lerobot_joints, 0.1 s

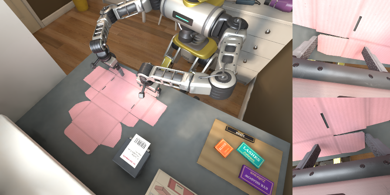R joints 68 44 -70 94 -94 101 -139, 434 -211 783, -20 6 -98, 10 -99 -8, 110. L joints 90 25 -101 98 -80 76 -98, 395 43 782, -17 -11 -98, 20 -98 7, 110. Torso joints 290. Base. Camera 695 360 1459, -32 -38 -87, -70 71 -5
{"right_j1.pos": 68.1, "right_j2.pos": 44.4, "right_j3.pos": -69.9, "right_j4.pos": 94.0, "right_j5.pos": -94.4, "right_j6.pos": 100.5, "right_j7.pos": -138.7, "right_grip.pos": 100, "left_j1.pos": 90.0, "left_j2.pos": 25.0, "left_j3.pos": -100.6, "left_j4.pos": 97.9, "left_j5.pos": -80.2, "left_j6.pos": 76.5, "left_j7.pos": -98.0, "left_grip.pos": 100, "t1.pos": 289.6, "forward.pos": 0.0, "left.pos": 0.0, "turn_left.pos": 0.0}

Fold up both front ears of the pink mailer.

{"right_j1.pos": 70.9, "right_j2.pos": 40.3, "right_j3.pos": -73.2, "right_j4.pos": 87.5, "right_j5.pos": -85.7, "right_j6.pos": 103.9, "right_j7.pos": -137.6, "right_grip.pos": 100, "left_j1.pos": 87.3, "left_j2.pos": 27.3, "left_j3.pos": -97.8, "left_j4.pos": 92.2, "left_j5.pos": -71.7, "left_j6.pos": 80.6, "left_j7.pos": -110.2, "left_grip.pos": 100, "t1.pos": 290.0, "forward.pos": 0.0, "left.pos": 0.0, "turn_left.pos": 0.0}
